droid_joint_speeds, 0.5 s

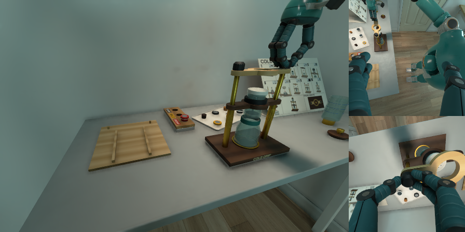R joints 91 68 -63 68 92 -99 -72, 565 -383 1031, 1 -1 -100, -4 100 -1, 16, tips 0 -17 144, 12 15 146, -12 16 146. L joints 112 55 -29 77 -49 107 -101, 380 85 1381, -16 -67 -72, -98 5 17, 126, tips 0 75 145, 12 -74 147, -12 -74 147. Torso joints 468. Base. Head -9 24. Camera 199 -14 1052, 90 -14 -41, -15 -99 0

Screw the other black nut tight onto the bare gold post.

[0.00, 0.00, -0.02, 0.00, 0.01, 0.00, 2.05, 0.99, 0.000, -0.006, 0.002, 0.000, 0.004, 0.001, 0.000, 0.005, 0.002, 0.00, 0.00, 0.00, 0.00, 0.00, 0.00, 0.00, 0.00, 0.000, 0.000, 0.000, 0.000, 0.000, 0.000, 0.000, 0.000, 0.000, 0.001, 0.000, 0.000, 0.000, 0.00, 0.00]
